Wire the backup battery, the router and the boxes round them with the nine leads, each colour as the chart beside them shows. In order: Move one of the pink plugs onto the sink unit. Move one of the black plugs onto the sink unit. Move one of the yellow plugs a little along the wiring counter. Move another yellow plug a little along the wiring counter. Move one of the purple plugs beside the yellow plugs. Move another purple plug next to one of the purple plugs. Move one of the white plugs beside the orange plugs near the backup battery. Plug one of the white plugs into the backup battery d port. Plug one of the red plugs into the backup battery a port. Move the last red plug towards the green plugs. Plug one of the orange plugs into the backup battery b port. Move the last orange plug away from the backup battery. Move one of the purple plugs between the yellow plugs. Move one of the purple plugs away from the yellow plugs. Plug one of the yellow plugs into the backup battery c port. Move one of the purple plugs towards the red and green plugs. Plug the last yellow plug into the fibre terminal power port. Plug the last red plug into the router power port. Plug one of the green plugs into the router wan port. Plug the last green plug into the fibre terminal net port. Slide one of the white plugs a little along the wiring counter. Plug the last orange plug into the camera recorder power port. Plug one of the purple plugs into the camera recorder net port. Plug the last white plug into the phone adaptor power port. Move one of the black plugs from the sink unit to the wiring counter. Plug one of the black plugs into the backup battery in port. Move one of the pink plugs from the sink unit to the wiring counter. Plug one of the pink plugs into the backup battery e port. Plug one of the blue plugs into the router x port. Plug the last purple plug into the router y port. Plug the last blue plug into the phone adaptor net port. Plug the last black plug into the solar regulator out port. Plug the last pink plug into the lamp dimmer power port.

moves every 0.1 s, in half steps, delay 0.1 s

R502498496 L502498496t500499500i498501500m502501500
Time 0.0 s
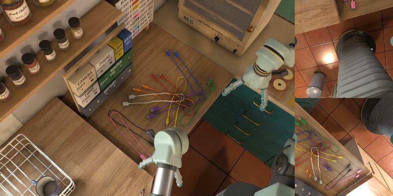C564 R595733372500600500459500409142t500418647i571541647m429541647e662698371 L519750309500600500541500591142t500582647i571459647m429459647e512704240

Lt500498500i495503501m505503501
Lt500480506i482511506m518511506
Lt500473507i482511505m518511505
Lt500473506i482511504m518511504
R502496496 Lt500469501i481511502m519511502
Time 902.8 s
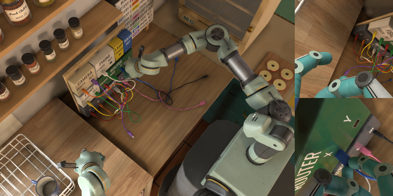C564 R480791429453579538561561450018t500528599i510509646m493508646e573729430 L449760320472577558467436569041t500471602i524486647m475486646e482727219

Ri491497496m508496496
Rt500500501i491499496
Rt500499498i491497496m508497496
Ri492496496m508496496
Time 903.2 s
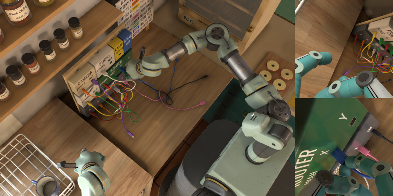C564 R480791429452579539561562450016t500528602i509506646m493506646e573729431 L449759320472577558467436569041t500471602i524486647m475486646e482728219

Rt500500499i503502500m493504500
Ri505503500
Ri507505500
Rt500500501i504503500
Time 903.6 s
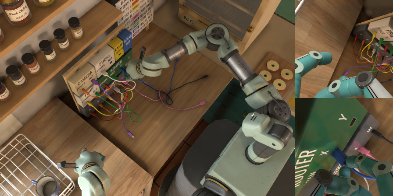C564 R480791429452579539561562450022t500528600i512508646m487508645e574729431 L449760320472577558467436569041t500471602i524486647m475486646e482728219

Rt500500502i500500501m500500501
Ri498498501m501498501
Rm502498501
hold
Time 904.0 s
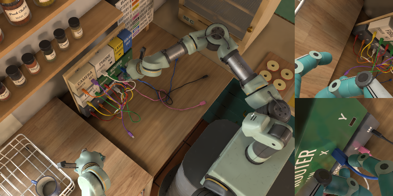C564 R481791429452579539561562450022t500528602i512508647m488508647e574729431 L449760320472577558467436569041t500471602i524486647m475486646e482728219

Rm501499500
hold
hold
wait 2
Li495503500m505503500
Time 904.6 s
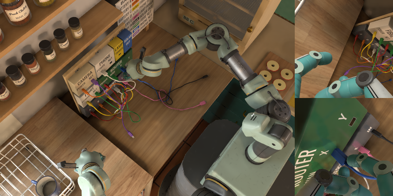C564 R481791429452579539561562450021t500528602i512507647m488507647e574729431 L449760320472577558467436569041t500471602i524486647m475486646e482728219

hold
hold
hold
Rt500500499
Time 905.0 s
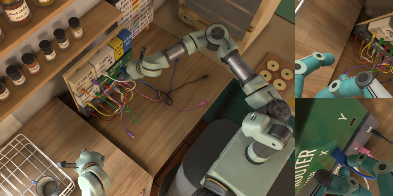C564 R481791429452579539561562450021t500528602i512507647m488507647e574729431 L449760320472577558467436569034t500471602i520488647m480489646e482728219

Rt500500498
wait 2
Rt500500501
hold
Rt500500502
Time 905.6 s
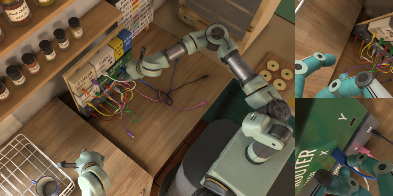C564 R481791429452579539561562450021t500528601i512507647m488507647e574729431 L449760320472577558467436569033t500471602i520488647m480489646e482728219

hold
hold
Rt500500498
R506492498 L506498500498502501500
R509486495 L508498501498506501500
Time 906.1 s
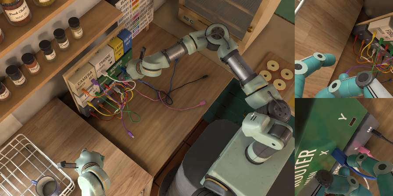C564 R481791429452579539561562450021t500528601i512507647m488507647e574729431 L449760320472577558467436569033t500471602i520488647m480489646e482728219

R518472490498500501500 L513502503495512504500
R529460488497500503500e521472506 L519506505493520504500
R542452494492500509500t500500501 L526510507490526506500
R557454502486500517500t500500502 L533512509487534506500
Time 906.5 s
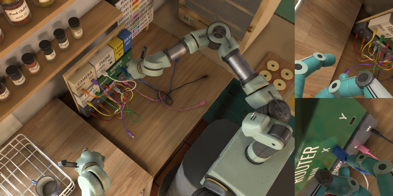C564 R483787428451579538560562450021t500528600i512507647m488507647e577725432 L450761321475578558473437573033t500471602i520488647m480489646e482727220

R567460514477500525500 L535514510485538507500
R576468525472498532500 L536514512484540506500
R580474532469498534500 L536514512484540506500
R579480535468498537500t500500498 L536516512484540506500
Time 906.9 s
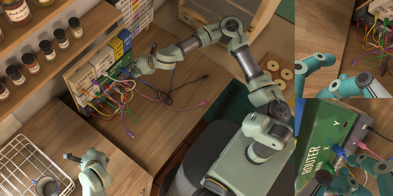C564 R493781429441575529552563442021t500528602i512507647m488507647e595729441 L456763322484582556491443581033t500471602i520488647m480489646e480725222

R576484535467500538500 L535516510484540506500
R574490535467500538500 L535516510485540507500
R571496535467500538500 L533516511484540509500
R569502536468500540500e630564508 L533518511484540509500
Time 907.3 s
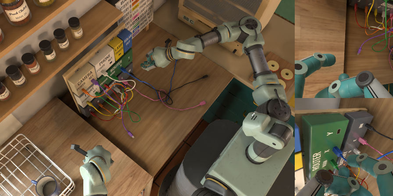C564 R504779435426566516539561431021t500528600i512507647m488507647e618740447 L461766324492586551511450586033t500471602i520488647m480489646e479723226

R566506536468502540500t500500501e619562499 L533518511482540507500
R565510534468502540500t500500502e613560491 L533520511484540506500
R562514534470504539500e603556486 L533520511485540507500e489476540
R560518534471504540500 L530520511486540509500
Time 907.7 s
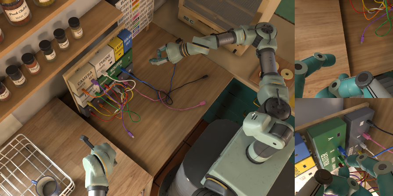C564 R514780440414550506526554420021t500528601i512507647m488507647e637749446 L466770326499590543533459585033t500471602i520488647m480489646e477720231

R557518533471504540500 L532518513486540509500
R555522532471504540500t500500498 L532522513485540510500
R555522532472502539500 L532524513485540510500
R551522530474502537500 L532524513486540512500
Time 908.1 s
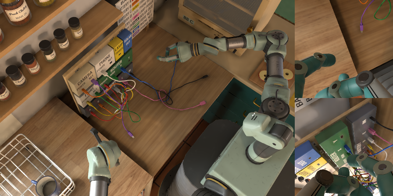C564 R522783446405531502513545412021t500528601i512507647m488507647e650756443 L471774328503593536553468579033t500471602i520488647m480489646e475716238

R545520525477502532500 L530526514489540512500
R535514517482502525500 L530526514490540513500
R525508511489502517500t500500501 L528528515492542515500
Rt500500502 L528530515493542516500
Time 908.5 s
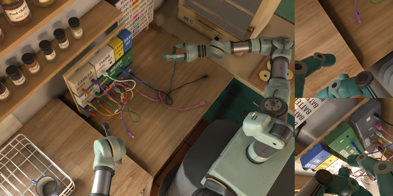C564 R529786450401515500505535406021t500528600i512507647m488507647e656760440 L476778330504596528571477567033t500471602i520488647m480489646e473714244

R506500500 L527532517496544517500
R502498499498500501500 L528534518497544518500e491490542
Rt500500501 L527536519500544518500e492492543
Rt500500498 L527536519500544521500
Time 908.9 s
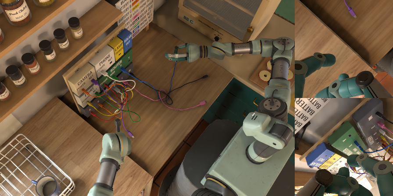C564 R530786451401512500504533406021t500528602i512507647m488507647e656760440 L480784333501597525587487548033t500471602i520488647m480489646e472712251

L524538519502544522500
L522540520504544523500
L521542522506544523500
L519544523506544523500
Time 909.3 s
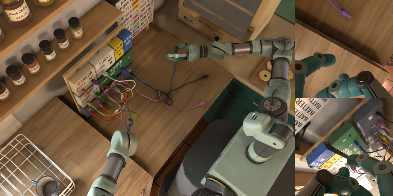C564 R530786451401512500504533406021t500528600i512507647m488507647e656760440 L484790337496596526597498525033t500471602i520488647m480489646e471712257

Rt500500501 L519546523508544525500e481530534
Rt500500502 L519546523509544524500e481538534
L518546524511546525500e482540531
Rt500500502 L516546526511546525500
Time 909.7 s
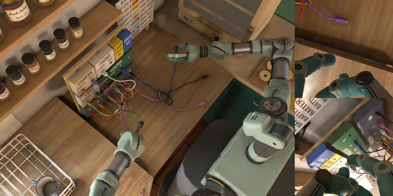C564 R530786451401512500504533406021t500528601i512507647m488507647e656760440 L486798341490594532599510501033t500471602i520488647m480489646e468717262

L515548527511546525500
Rt500500498 L515550527512546524500
L512550527512544524500e482556523
L512550527512544524500e483566520
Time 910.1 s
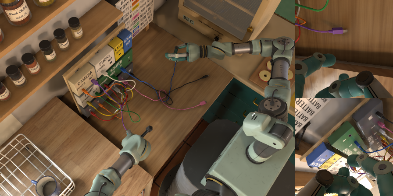C564 R530786451401512500504533406021t500528601i512507647m488507647e656760440 L488806346486591540594524477033t500471602i520488647m480489646e466723268

L509550526511544525500e483574517
L509548526511544525500e486574514
Rt500500501 L509546526509542524500e488574510
L508542525508540522500e491574505
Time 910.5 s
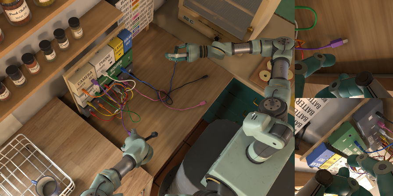C564 R530786451401512500504533406021t500528600i512507647m488507647e656760440 L490814351485586548582538457033t500471602i520488647m480489646e463734270

Rt500500502 L507536520507532518500e494566502
L504526515506524513500e497552500
L502516509504514507500e498530501
Rt500500498 L503506503501508504500e500516503
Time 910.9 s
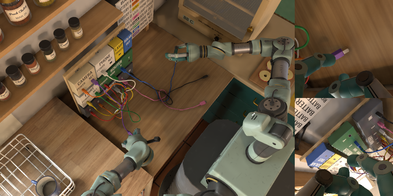C564 R530786451401512500504533406021t500528602i512507647m488507647e656760440 L491820355486583554569547445033t500471602i520488647m480489646e462743270

L502502499
hold
hold
hold
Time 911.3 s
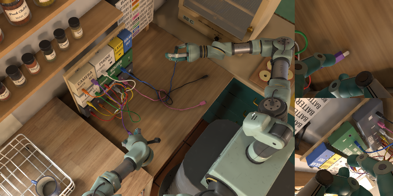C564 R530786451401512500504533406021t500528600i512507647m488507647e656760440 L491820356486583554567548444033t500471602i520488647m480489646e462744270

Rt500500501
R500498494t500500502 L500498497
R498498491t500500502 L497498497
L496498495
Rt500500501
Rt500500498
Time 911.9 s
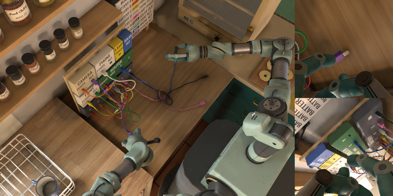C564 R530786450401512500504533406021t500528602i512507647m488507647e656761440 L490820355486583554567548444033t500471602i520488647m480489646e462744270

hold
hold
hold
L500506503503500500500
Rt500500501 L499514508504500502500
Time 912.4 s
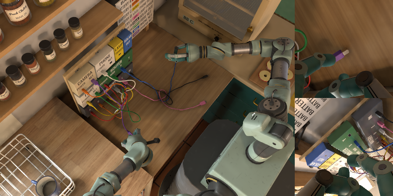C564 R530786450401512500504533406021t500528600i512507647m488507647e656761440 L490820355486583554567548444033t500471602i520488647m480489646e462744270

Rt500500502 L496524517507502502500
L495532525508502504500e503582495
L495534528508502504500e511632473
Rt500500501 L494534524e522660461
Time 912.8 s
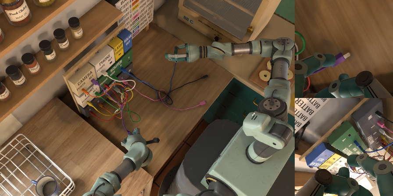C564 R530786450401512500504533406021t500528602i512507647m488507647e656761440 L490824359486581557566551445033t500471602i520488647m480489646e463754269

Rt500500498 L492526512e524628467
L492518506e517580480
hold
hold
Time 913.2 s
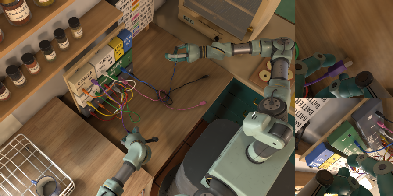C564 R530786450401512500504533406021t500528600i512507647m488507647e656761440 L488829361485580558566552445033t500471602i520488647m480489646e466771265

hold
Rt500500501 L500498500
Rt500500502
Rt500500502
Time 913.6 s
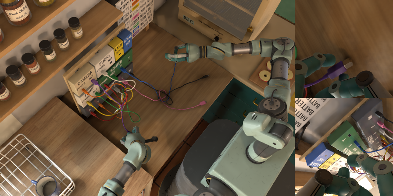C564 R530786450401512500504533406022t500528601i512507647m488507647e656761440 L488829362485580558566552446033t500471602i520488647m480489646e466771265

Li493505501m508504501
Li488507496m512507497
Rt500500498 Li487508495m513507496
Li486508493m514508493
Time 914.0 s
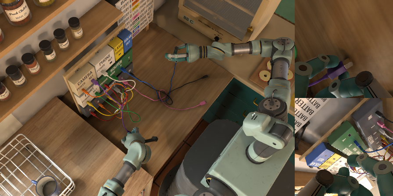C564 R530786450401512500504533406021t500528602i512507647m488507647e656761440 L488829362485580558566552446021t500471602i512494645m488494645e466771265

Li485507492m515507492
Li484505491m516506491
Li485503492
Rt500500501 Lt500500499m515502492
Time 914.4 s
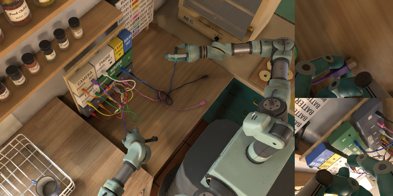C564 R530786450401512500504533406021t500528600i512507647m488507647e656761440 L488829362485580558566552446018t500471602i512498644m489498644e466771265

Rt500500502 Lt500501498i485501493
hold
hold
hold
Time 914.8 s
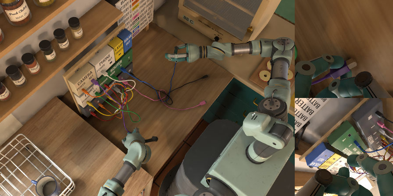C564 R530786450401512500504533406021t500528602i512507647m488507647e656761440 L488829362485580558566552446018t500472600i512498644m489498644e466771265

Rt500500498
hold
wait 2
L502496499e497490505
Rt500500501 L502496499500498500500e495482512
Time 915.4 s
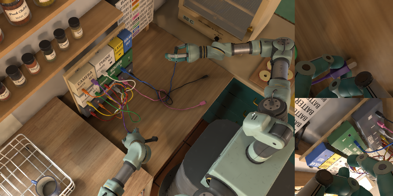C564 R530786450401512500504533406022t500528600i512507647m488507647e656761440 L488829362485580558566552446018t500473600i512498644m489498644e466771265

Rt500500502 Le495480512
Rt500500502
hold
hold
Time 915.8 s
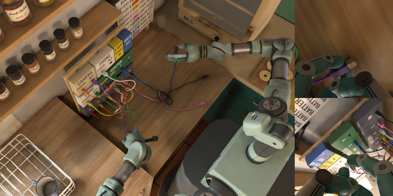C564 R530786450401512500504533406021t500528602i512507647m488507647e656761440 L488829362484580558566552446018t500472600i512498644m489498644e465769267

Rt500500498
hold
L502496499499500498500
L503494503497500497500
L505490509496500493500
Rt500500501 L506486516493500488500
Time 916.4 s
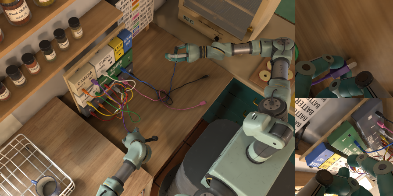C564 R530786450401512500504533406022t500528600i512507647m488507647e656761440 L488829362485580557567551446018t500473600i512498644m489498644e465768268

L508480522490498482500
Rt500500502 L509476526486496478500
L515476527484490474500
L518476527481484471500
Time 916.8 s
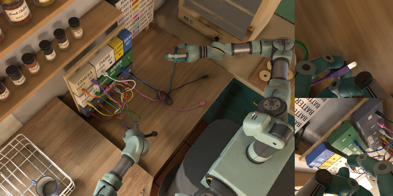C564 R530786450401512500504533406022t500528602i512507647m488507647e656761440 L490827366492585553572541444018t500472600i512498644m489498644e464764273

Rt500500498 L521478525480476470500
Rt500499498 L522480520481472469500
L523486518481466471500
L523488515482464473500
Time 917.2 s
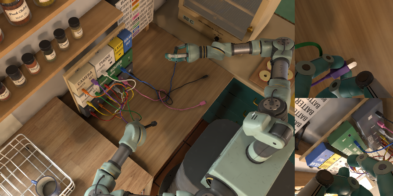C564 R530786450401512500504533406021t500528600i512507647m488507647e656761440 L493824370501590543584523450018t500472600i512498644m489498644e464762281

L523490512484460474500
Rt500501501 L522490510484458474500
L523492509484456477500
Rt500501502 L523494512484456477500
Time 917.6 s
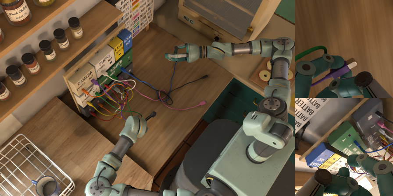C564 R530786450401512500504533406021t500528601i512507647m488507647e656761440 L497823372506593535595506469018t500472600i512498644m489498644e465763288

L524494513483456480500
L526494515485454482500
Rt500500498 L528492518486454483500
Rt500499498 L529490522486452486500
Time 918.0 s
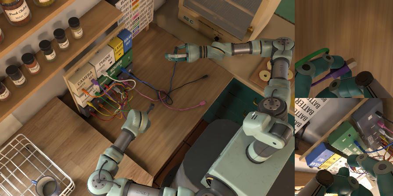C564 R530786450401512500504533406022t500528602i512507647m488507647e656761440 L500822374509596528600493493018t500472600i512498644m489498644e467763294

L530488530487452488500
L534486537485452489500
L536484543486452493500
Rt500500501 L538482549485454494500
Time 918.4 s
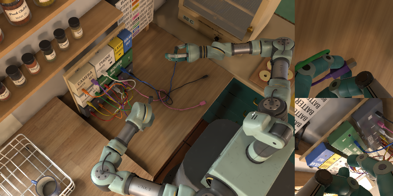C564 R530786450401512500504533406021t500528600i512507647m488507647e656761440 L505821379509597523597486521018t500473600i512498644m489498644e470764304

Rt500501501 L537480553487456497500
Rt500501502 L536476556487458497500
L533478555489460499500
L531478552490464501500
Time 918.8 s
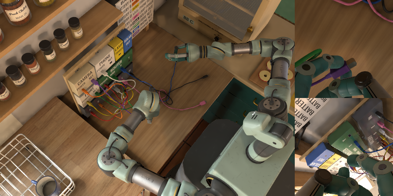C564 R530786451401512500504533406022t500528602i512507647m488507647e656761440 L511818388506598517588486545018t500472600i512498644m489498644e475761317

Rt500500498 L529480547492470499500
Rt500499498 L524482538493474501500
L519486529494480500500
L511488519497486500500
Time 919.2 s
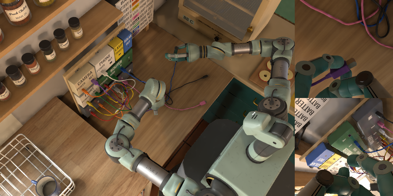C564 R530786451401512500504533406021t500528601i512507647m488507647e656761440 L515815396504599513579489560018t500472600i512498644m489498644e481759326

L506492510
Rt500500501 L504494505500496500500
Rt500501501
Rt500501502
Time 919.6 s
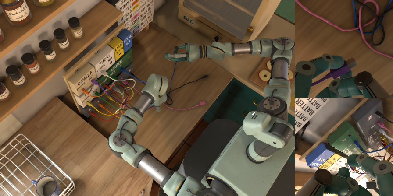C564 R530786451401512500504533406021t500528601i512507647m488507647e656761440 L516814398504599512576490564018t500472600i512498644m489498644e482758328

hold
hold
Rt500500498 L501494502502496499500e505508506
L501490507502490496500e508508509
